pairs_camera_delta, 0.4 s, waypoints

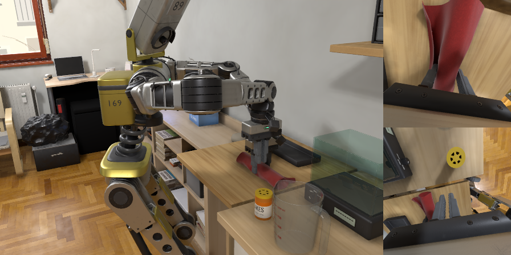R 209 94 1029, 3 95 32, -91 16 -38, 9. L 252 149 1238, 3 95 32, -92 16 -37, 45. Base. Camera 568, -4 -95 -32

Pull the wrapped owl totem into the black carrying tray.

R: position x=-1 y=+1 z=-1 grip=+1 | L: position x=-1 y=-41 z=-3 grip=-10 | base forward=-1 left=+0 turn_left=+0.0
